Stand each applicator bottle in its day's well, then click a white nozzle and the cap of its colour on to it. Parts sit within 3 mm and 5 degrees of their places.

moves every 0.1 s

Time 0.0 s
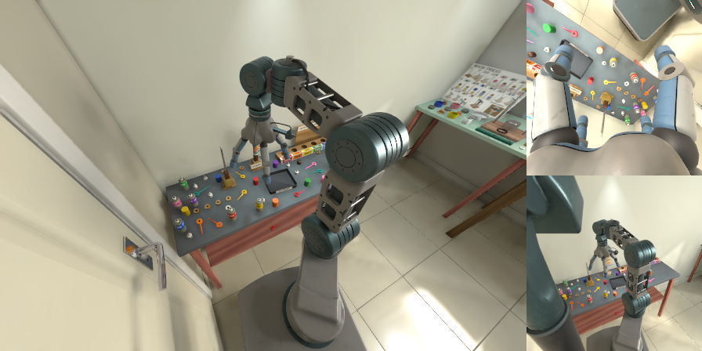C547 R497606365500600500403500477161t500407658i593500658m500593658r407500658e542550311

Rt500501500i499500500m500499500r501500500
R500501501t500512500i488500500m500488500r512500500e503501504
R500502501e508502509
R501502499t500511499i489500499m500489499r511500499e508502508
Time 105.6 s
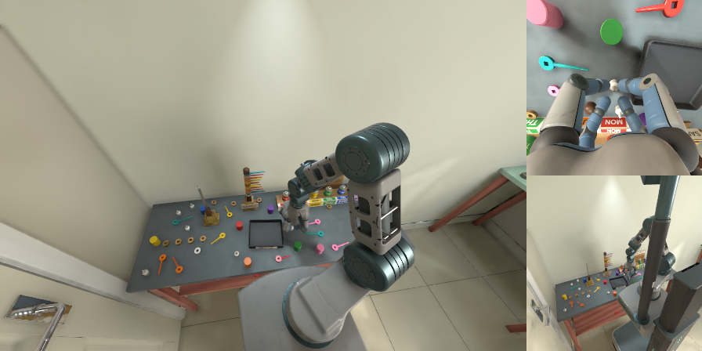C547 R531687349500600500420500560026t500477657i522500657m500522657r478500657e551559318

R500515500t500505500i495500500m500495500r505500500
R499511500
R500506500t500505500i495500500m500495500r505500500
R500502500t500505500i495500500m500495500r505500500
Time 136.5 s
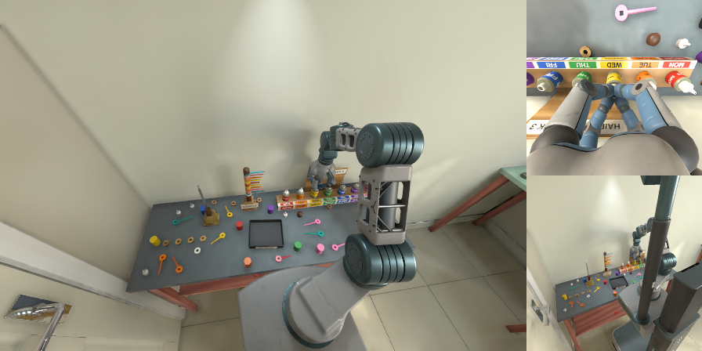C547 R562669389500600500420499560001t500490656i509500656m500510657r490500656e566563329

Rt500525482i463500469m500463469r537500470
Rt500526482m500462468r537500469
Rt500526481i462500467m500461467r538500468
Rt500527481i461500467m500460466r539500467
R500504500t500527480i460500465m500460465r540500466
R500509500t500522485i468500475m500467475r532500475
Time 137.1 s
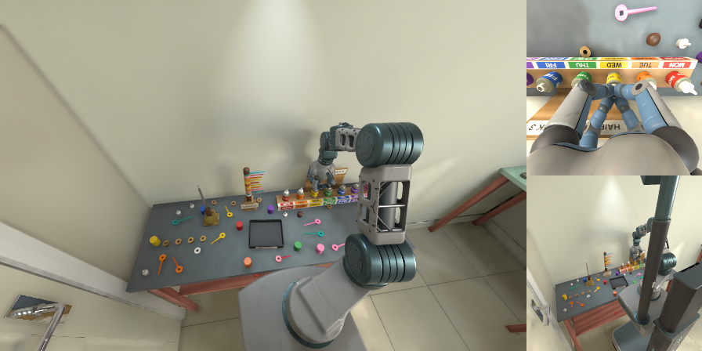C547 R562670389500600500420500560001t500490656i509500656m500510657r490500656e566564330

R500509500t500508496i488500493m500488493r512500493
R500505500t500499500i501500500m500501500r499500500
Rt500497500i503500500m500503500r497500500
Rt500495500i505500500m500505500r495500500
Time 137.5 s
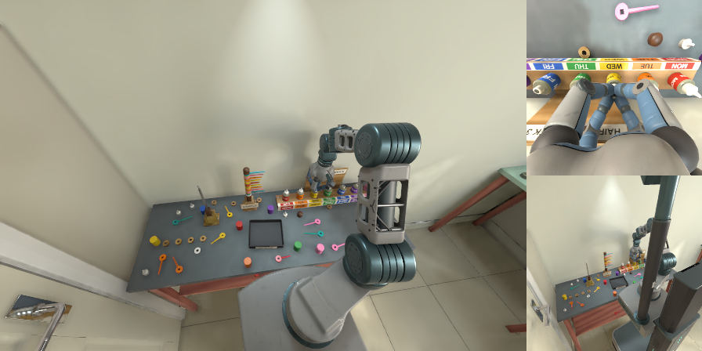C547 R562672389500600500420499560006t500488656i512500657m500513657r487500657e566564331

Rt500491500i510500500m500509500r491500500
Rt500491500i510500500m500509500r491500500
Rt500495501i506500501m500505501r495500501
hold
hold
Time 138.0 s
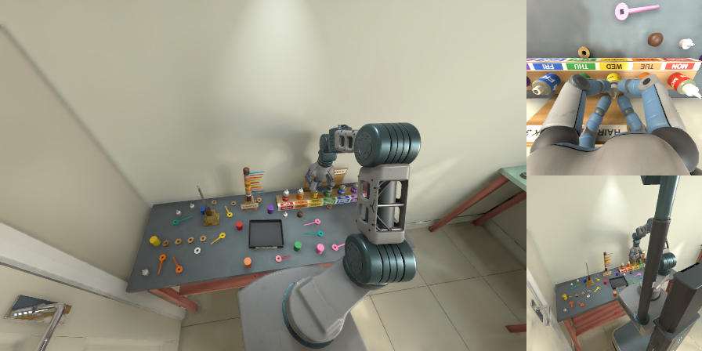C547 R562672389500600500420500560023t500479657i521500658m500521658r479500657e566565331

R500496500t500498500i501500500m500501500r499500500
R500492500
R498487499t500499500
R494484497
